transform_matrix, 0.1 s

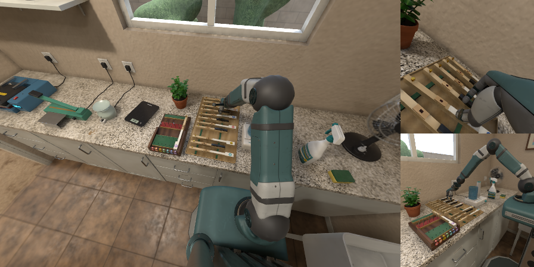R 669 161 79, -1 15 -99, 100 3 0, 8, tips 15 30 124, 16 63 126, 6 44 74. Base. Head 10 56. Camera 10 185 757, 55 10 -83, 17 -98 0
matrix: -0.026 1.000 -0.007 0.669 0.989 0.027 0.148 0.161 0.149 -0.003 -0.989 0.079; gripper: 0.008; thumb: 0.015 0.030 0.124; index: 0.016 0.063 0.126; middle: 0.006 0.044 0.074
base: 0.000 0.000 0.000
head: 0.175 0.977

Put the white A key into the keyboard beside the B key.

matrix: -0.023 1.000 -0.006 0.670 0.989 0.024 0.147 0.161 0.147 -0.002 -0.989 0.075; index: 0.015 0.063 0.126; middle: 0.006 0.043 0.074
